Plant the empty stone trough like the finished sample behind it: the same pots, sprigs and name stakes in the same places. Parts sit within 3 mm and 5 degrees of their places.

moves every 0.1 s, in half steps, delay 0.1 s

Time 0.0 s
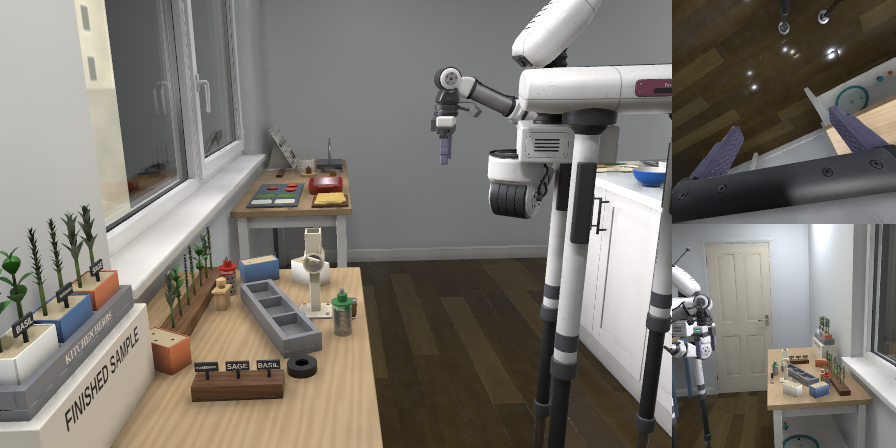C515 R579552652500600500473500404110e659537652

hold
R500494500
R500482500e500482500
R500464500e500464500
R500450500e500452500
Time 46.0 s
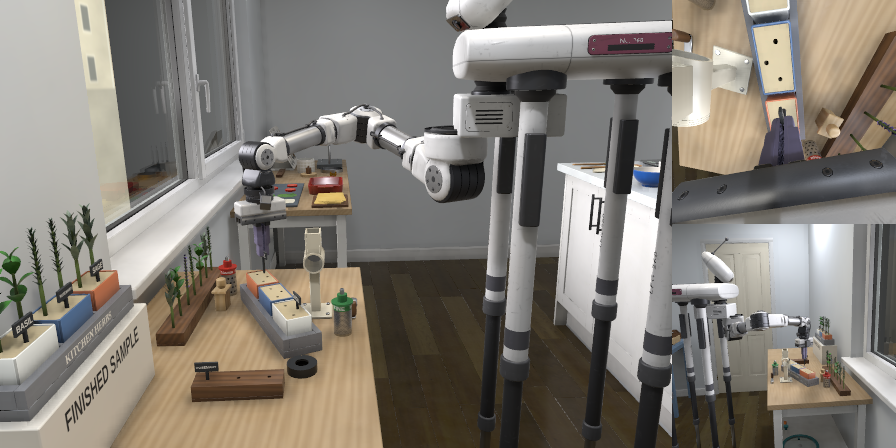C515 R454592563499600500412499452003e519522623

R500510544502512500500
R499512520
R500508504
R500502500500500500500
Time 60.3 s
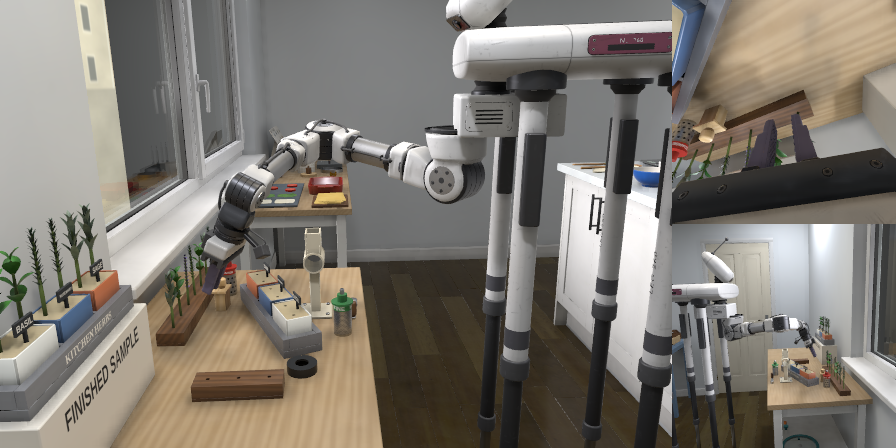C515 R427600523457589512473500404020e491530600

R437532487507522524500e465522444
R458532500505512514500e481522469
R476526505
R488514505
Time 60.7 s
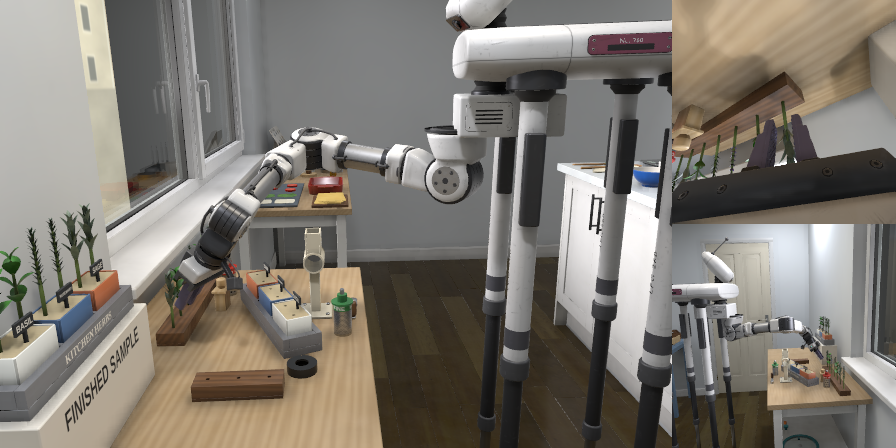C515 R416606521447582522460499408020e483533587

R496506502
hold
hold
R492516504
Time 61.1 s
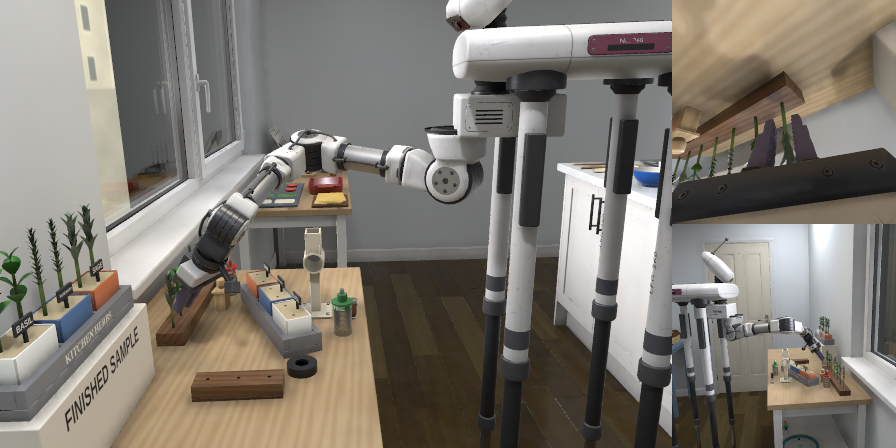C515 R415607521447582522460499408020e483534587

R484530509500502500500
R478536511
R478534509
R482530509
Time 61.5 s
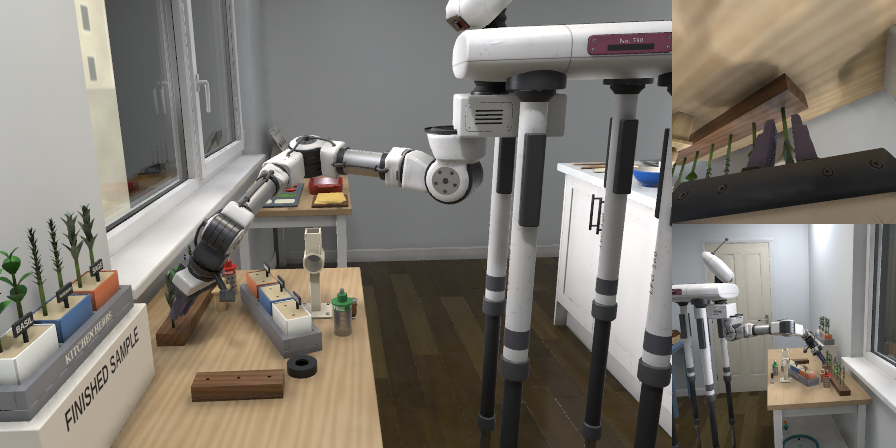C515 R411613523447582523459499409020e482538587

R486520507e498506496
R492510502
hold
hold
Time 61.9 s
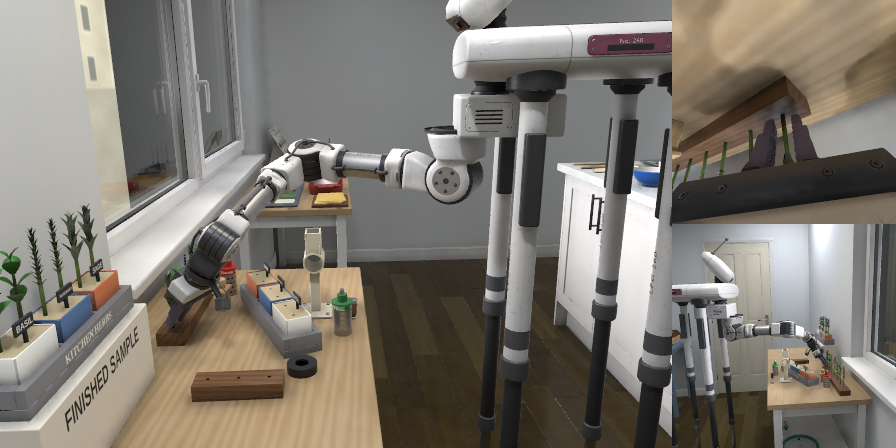C515 R409617524447582523459499409020e482540586

hold
R500500500500500500486
hold
hold
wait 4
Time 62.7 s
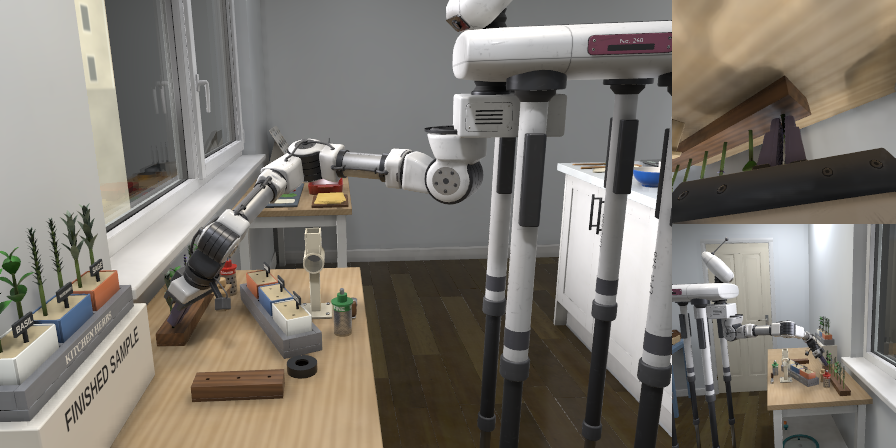C515 R409617524447582523459499409005e482540586

hold
R500492500
R500480500
R500462500
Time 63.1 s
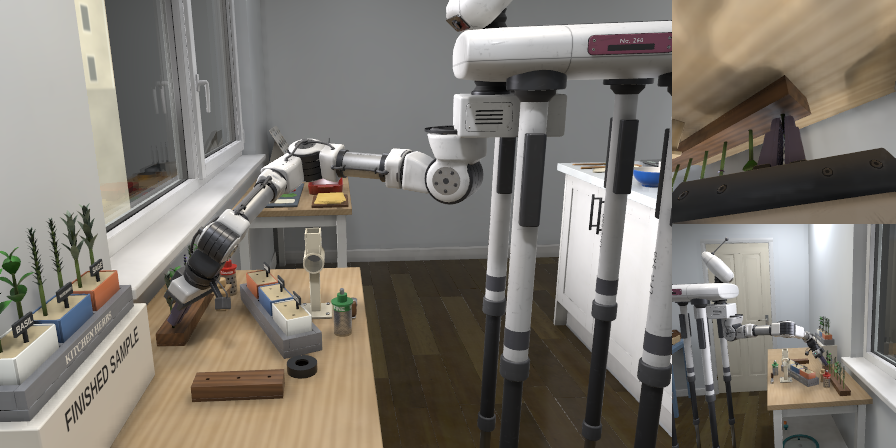C515 R409616524447582523459499409004e482540586

R502450502500502500500
R512446503500510500500e504466500
R529448511502522498500e504464498
R551452530500540498500e506466502
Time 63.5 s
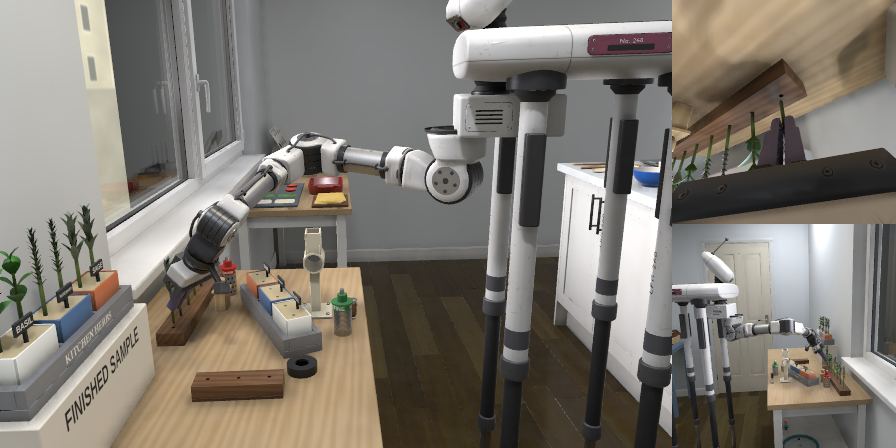C515 R410607524448582524457499410004e483535587

R568458553500554500500
R577468573500558500500
R582478582500560500500e524486539
R582484586500560498500e528484543
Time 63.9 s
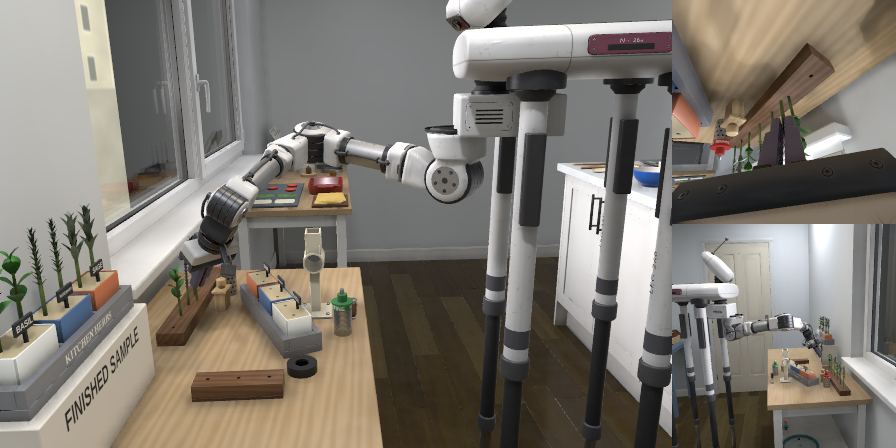C515 R423598534459582540429499429004e485530590

R582488586502560498500e530486545
R584492584502560498500e534466538
R582496578500558500500e536466536
R571500563500550500500e530486535
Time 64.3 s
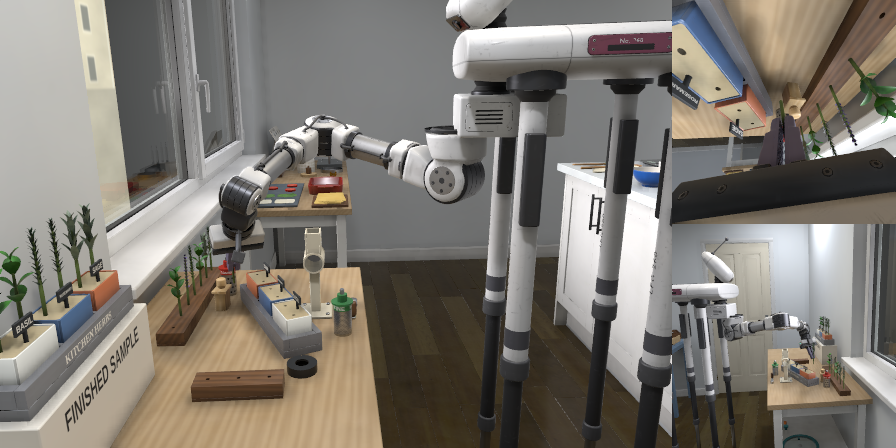C515 R440595551480582553406500465004e491525599

R556506547500540498500e521502529
R533512527500524498500
R515514511500512498500
R504510504
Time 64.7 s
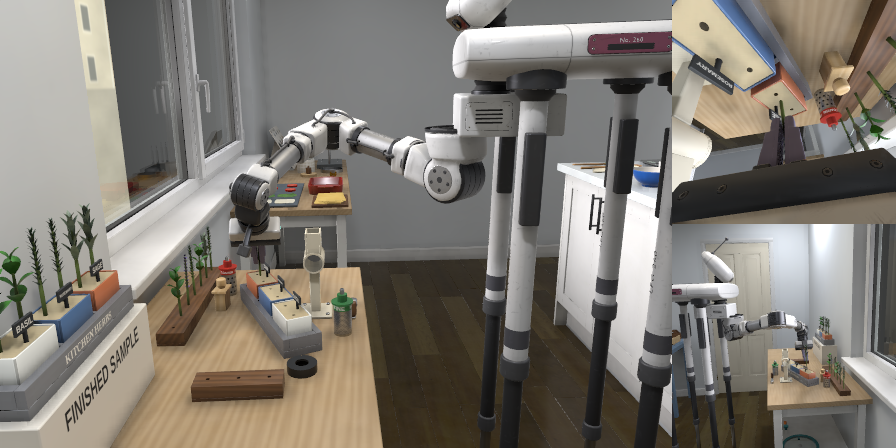C515 R452596562495582557400500492004e496524605

hold
hold
hold
R502506500
R504512502
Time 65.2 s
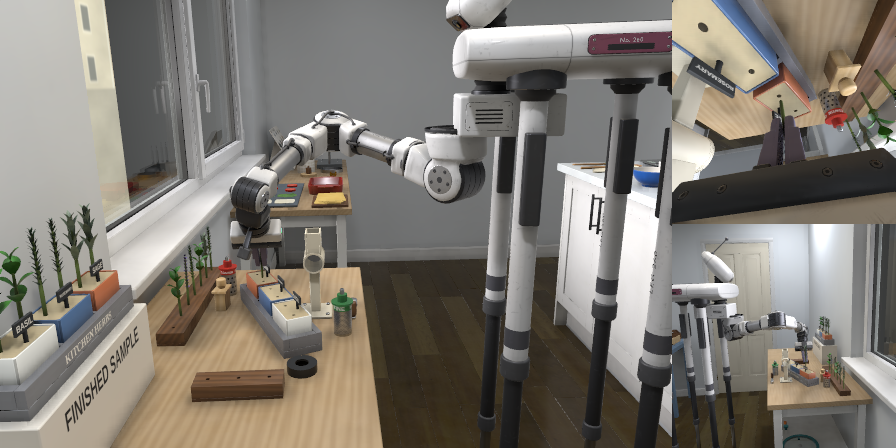C515 R453597562497582557400500494004e496524605

R502518502
R500520502
R500524500
R500528500
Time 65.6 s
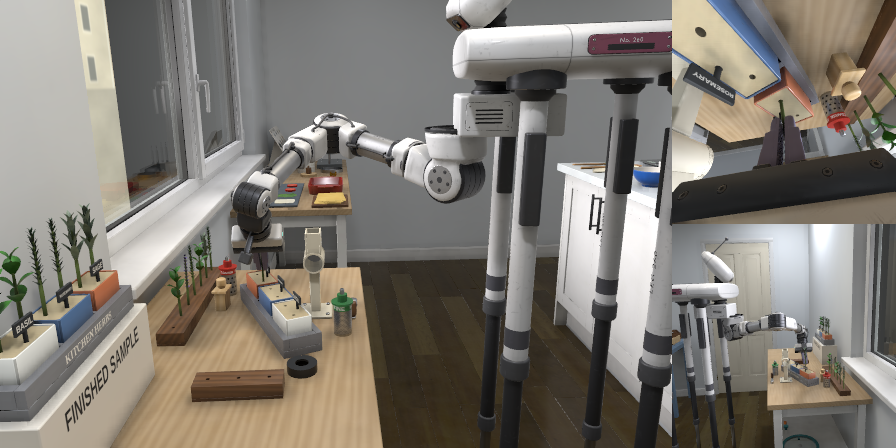C515 R453601562497582557400500494004e496526605

R500524500
R500518500
hold
hold
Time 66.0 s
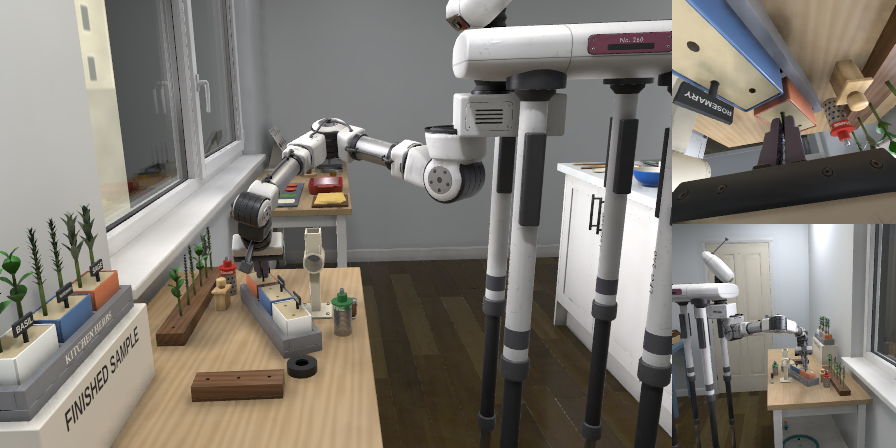C515 R453606562497582557400500494005e495530605

hold
R500500500500500500505
hold
hold
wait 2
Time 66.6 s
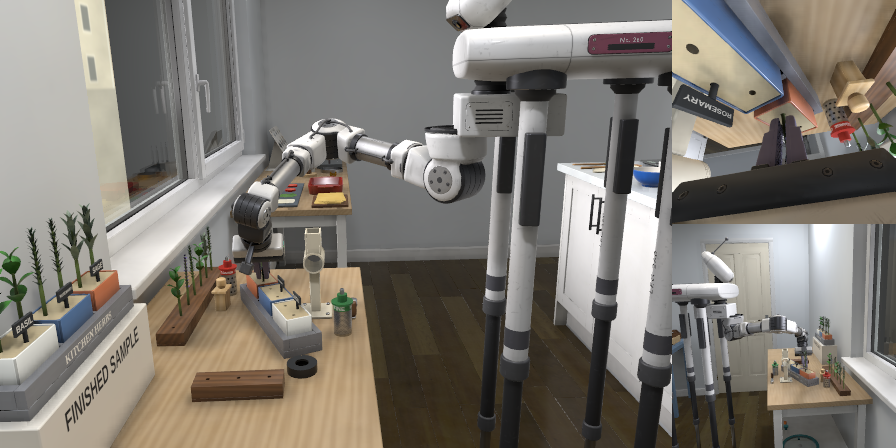C515 R453606562497582557400500494009e495530605

hold
hold
hold
hold
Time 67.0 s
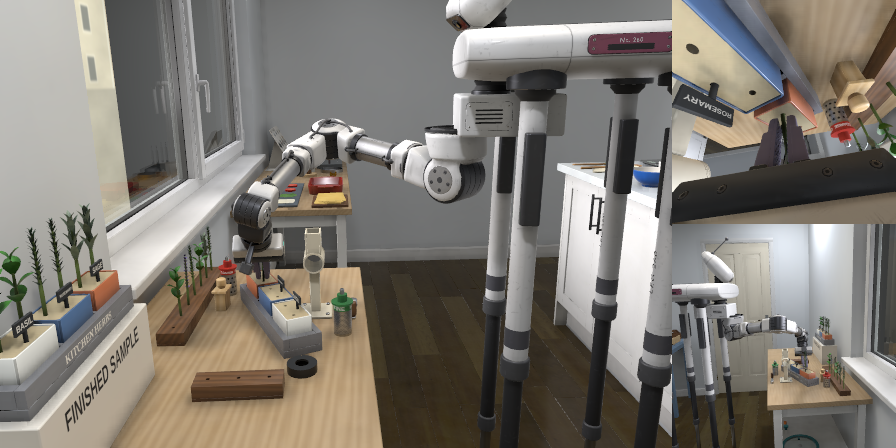C515 R453606562497582557400500494009e495530605

R501488488e495470484
R501472474e491450468
R502458462e488454464
R502456458500498500511
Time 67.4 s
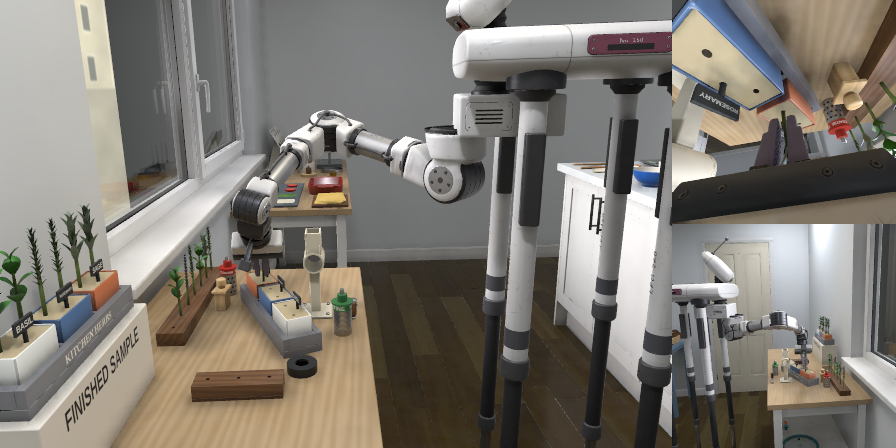C515 R453602559497582557400500494009e494524602

R492466464500488500500
R481480473500476500500
R465490472500458500500
R450494468500444500500e498488490
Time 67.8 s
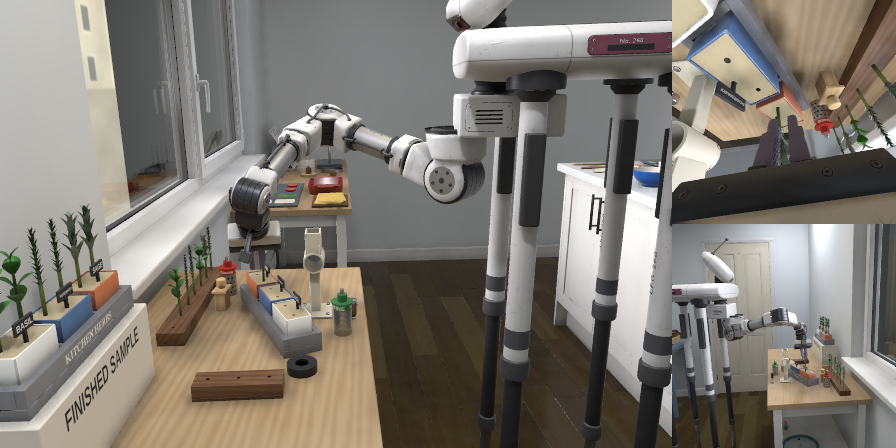C515 R451596552490582556402500482018e492520598

R440496465500434502500e502486496
R434498465500428502500e506490504
R432502467500426500500e507516518
R431508469500426500500e509536532
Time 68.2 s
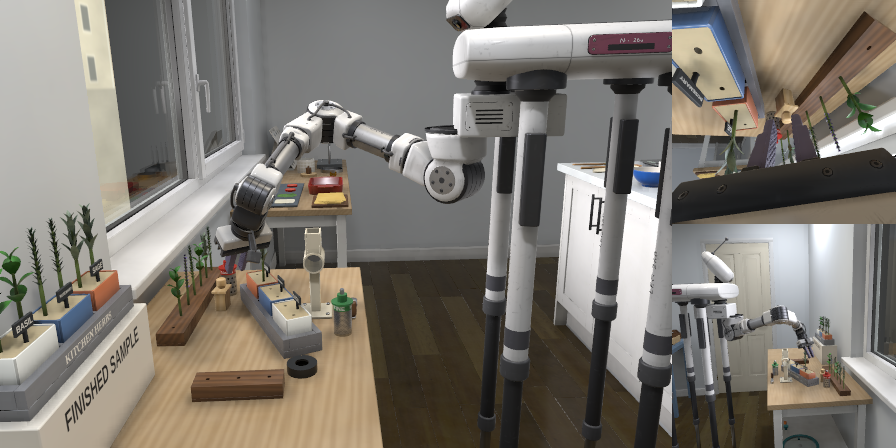C515 R438595544464582545422500438020e492518597

R429516471498428500500e512536534
R429524475498430502500e513528529
R433538483500438502500e509528524
R441548489500450502500
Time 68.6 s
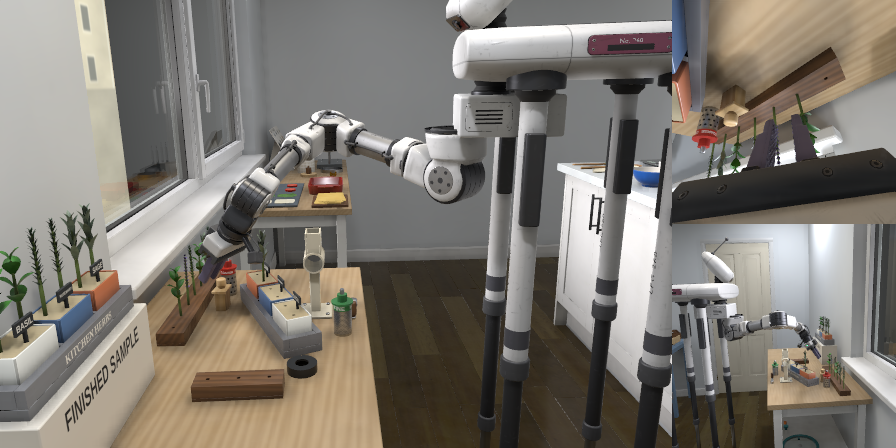C515 R423599539447582522462500408020e494524602

R456544496498470500500
R472534501
R488520503
hold
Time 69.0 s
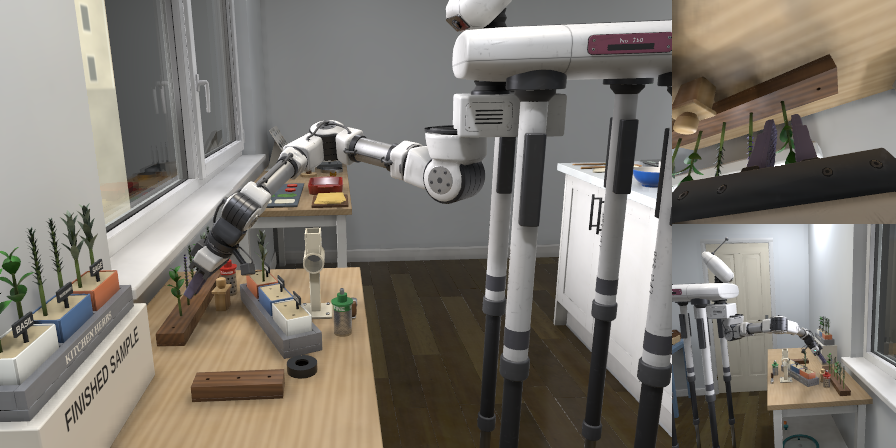C515 R415607538444582511480499402020e494531604

hold
hold
R490518506
R482534509
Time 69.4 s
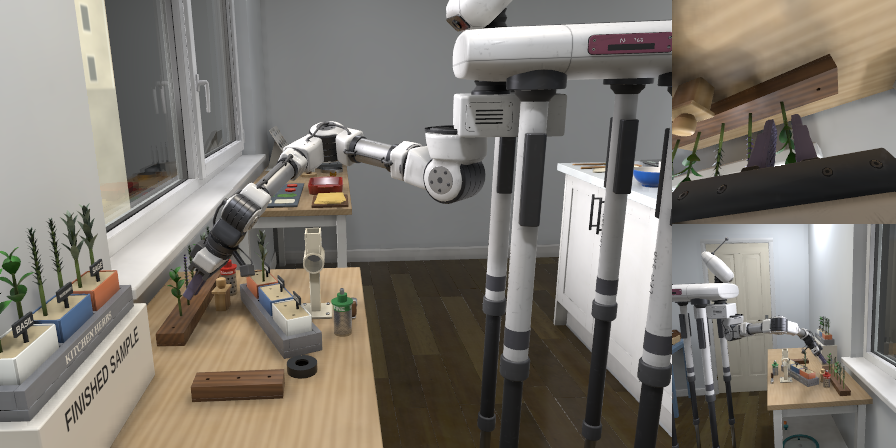C515 R415607538443582511480499402020e494531604

R476546511e487522489
R476538505
R480526505
R486520503
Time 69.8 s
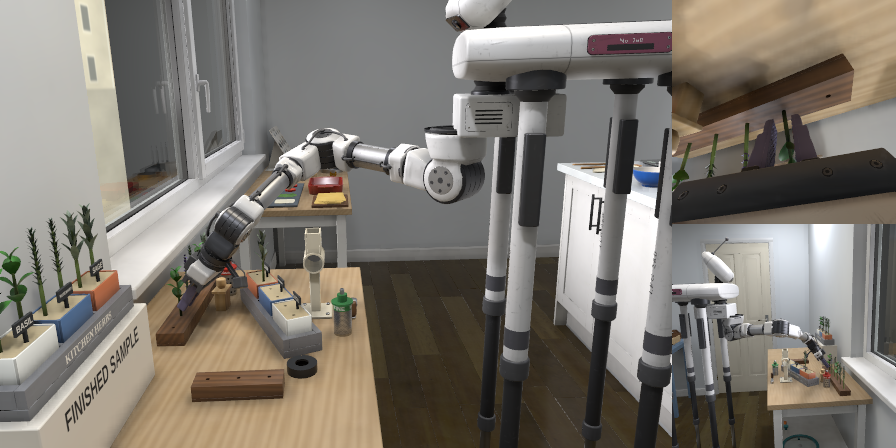C515 R410615540444582511479499402020e492535603

R492510502
R498504500
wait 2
R500500502500500500486
hold
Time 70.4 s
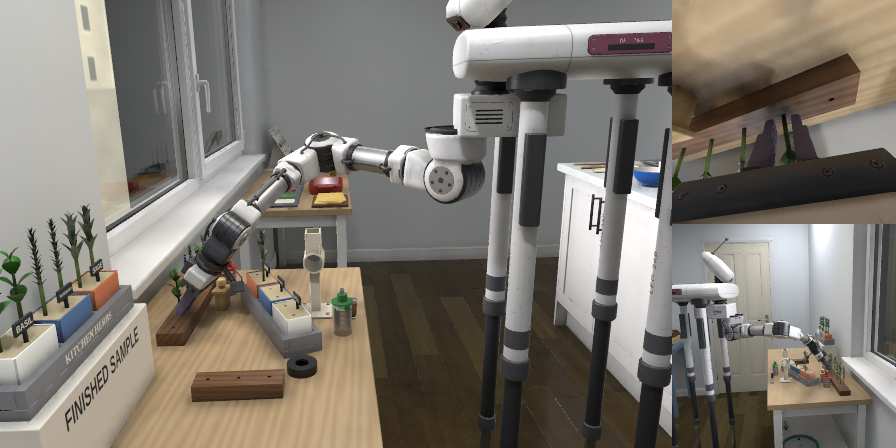C515 R409617540444582511479499402020e491538602

R500500500
hold
hold
hold
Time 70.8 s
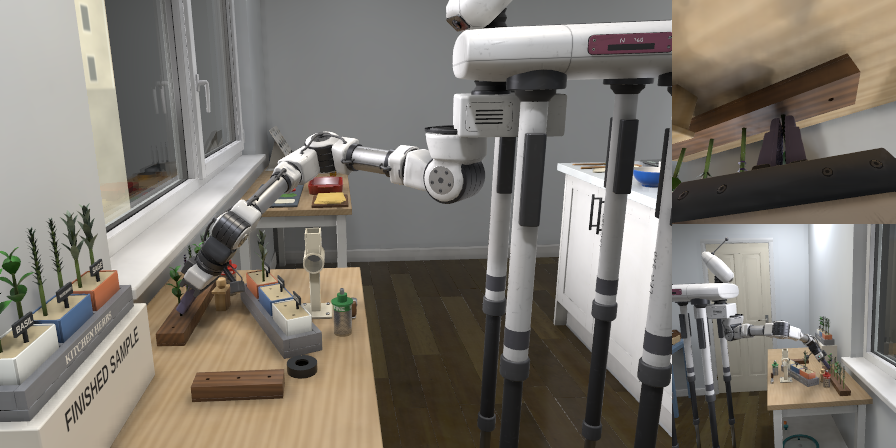C515 R409617540444582511479499402005e491538602

hold
R500500500502500500497
hold
R500500500500500500500
R500500500498500500509
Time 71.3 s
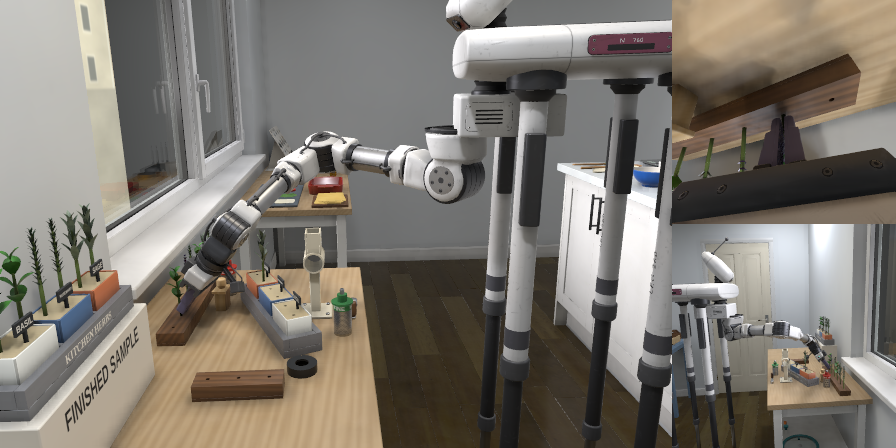C515 R409617540444582512479500402003e491538602

R500500500500500500490
R500496500
R500486500500500500509
R500470500
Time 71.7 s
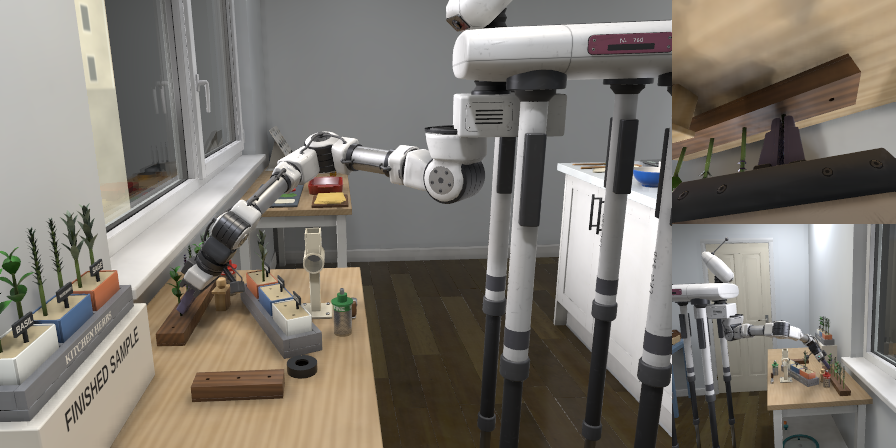C515 R409617540444582512479500402003e491538602

R500456500500500500490e506470502
R502450496500494500505e510464506
R504466494500492500500
hold
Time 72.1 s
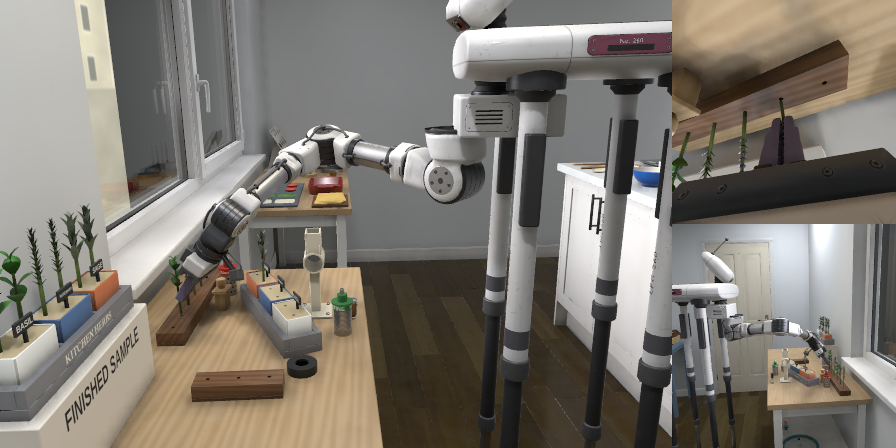C515 R409609540443582511481500402003e493532603

hold
R500500498500498500500
R506496494500492500500
R513494487500482500500
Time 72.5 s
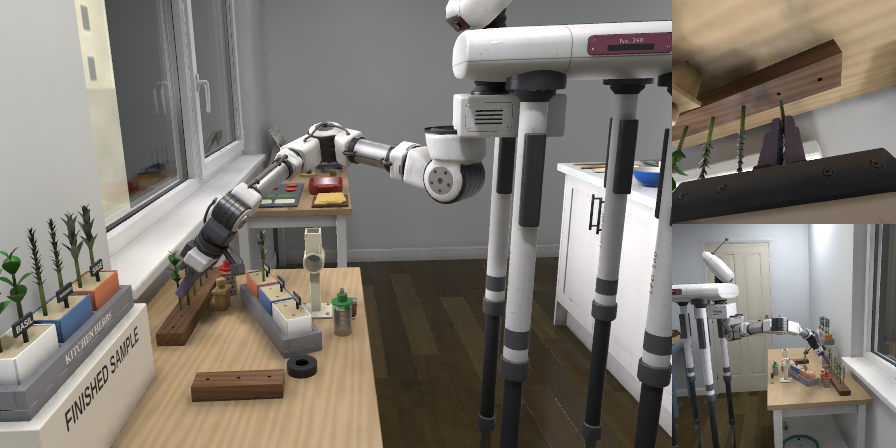C515 R409607539443582509483500401004e493531603

R525490475500464500500
R536486462500448500500e527480527
R548480452500436500500e533474531
R554478447500430500500e533476529
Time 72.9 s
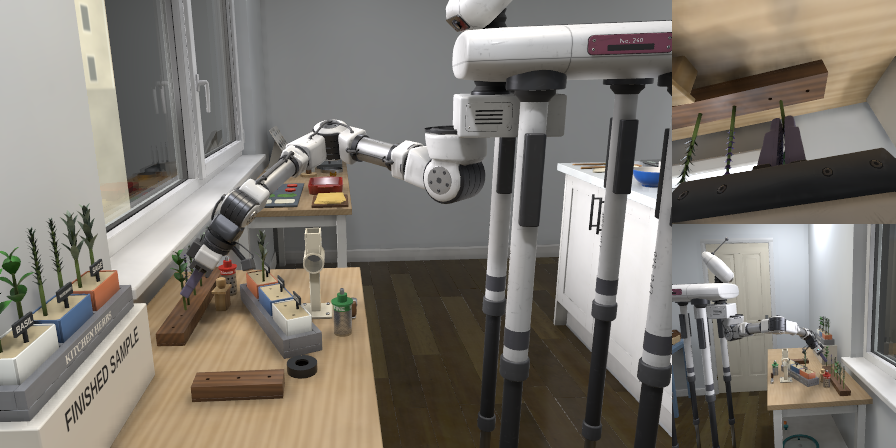C515 R414605534442582496507500400004e497529607

R558478445500426500500e531482527
R560480447498426500500e527480521
R562482449498426500500
R564482451500426500500
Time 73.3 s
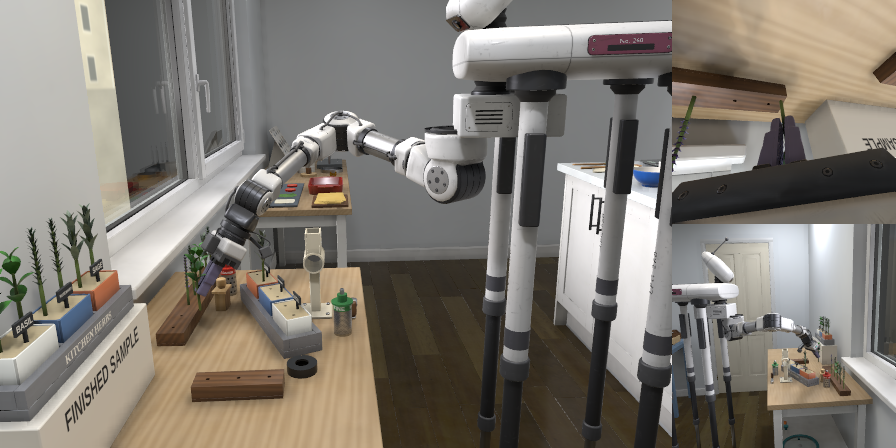C515 R426601523452582468556500417004e503525613

R564484455500426500500
R562486461500426500500
R561488467500426500500
R559488473500424500500
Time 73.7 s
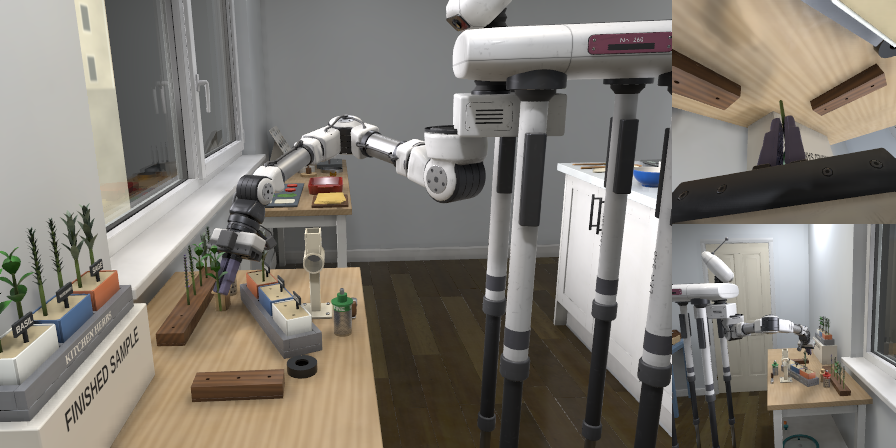C515 R439597514474581448590500456004e506530616

R557490477500424500500e482556491
R553492482500424500500e475542481
R551494488500424500500e469536471
R550496492500424500500e464530466
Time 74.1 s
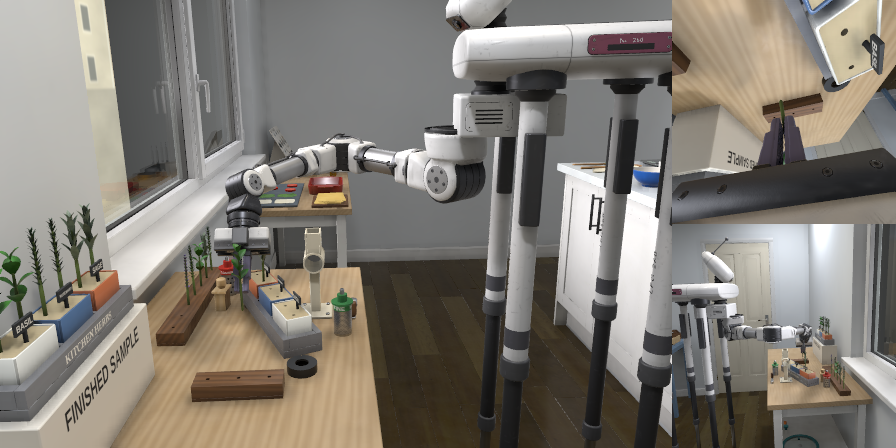C515 R451595509505582442600501509004e503542615

R546496496500424500500e462522464
R544496498500424500500e462512460
R542502502500424500500e464512458
R538500506500424500500e464506454
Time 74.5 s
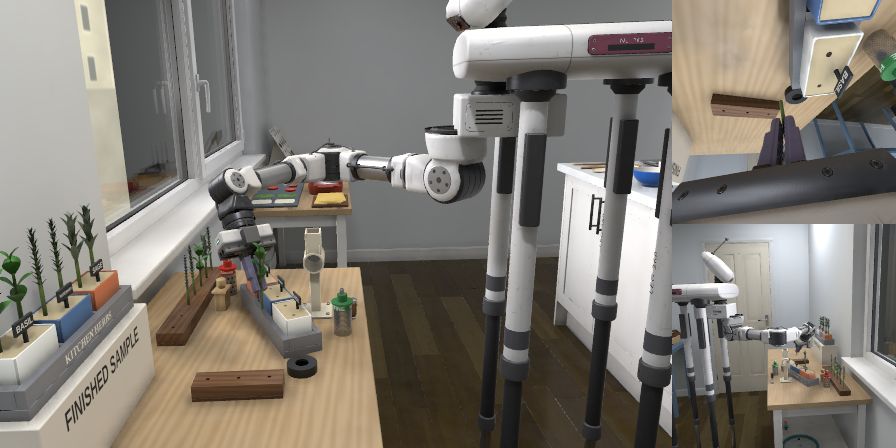C515 R461594508534582453580501560004e495547608

R536500508500426500500e466502454
R534500508500426502500e466496450
R531504511500426502500e468498449
R527504513502426500500e470492449
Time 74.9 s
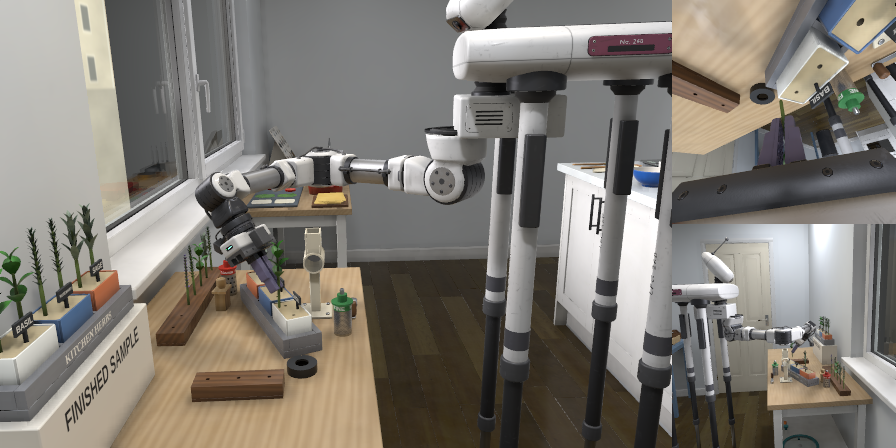C515 R469594509553582478537501593004e488547598

R523508513502436500500
R516510509500450500500
R510516508500468500500
R504516504500484500500
